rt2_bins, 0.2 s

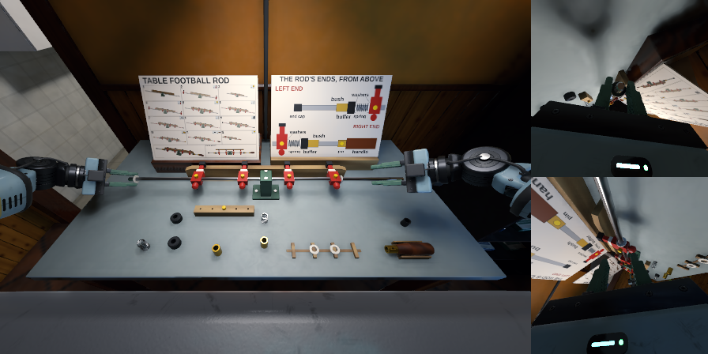R 493 -341 1041, 43 70 -57, -80 1 -60, 38. L 537 465 974, 42 -71 -57, 80 0 59, 25. Base. Head 0 46. Camera 113 0 1429, 69 0 -72, 0 -100 0

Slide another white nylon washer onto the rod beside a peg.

0 128 128 128 128 128 128 167 128 95 128 128 128 128 255 128 128 128 128 128
